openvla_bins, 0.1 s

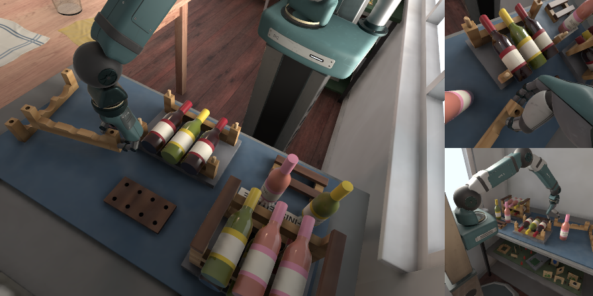R -272 -29 626, -68 28 68, 68 59 44, 35, tips 15 21 124, 24 71 126, 6 72 125. Base. Camera 1427, 13 -58 -81

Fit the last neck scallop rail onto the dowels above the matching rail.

133 124 118 128 129 130 53 128 128 128 128 128 128 128 128 128 128 128 128
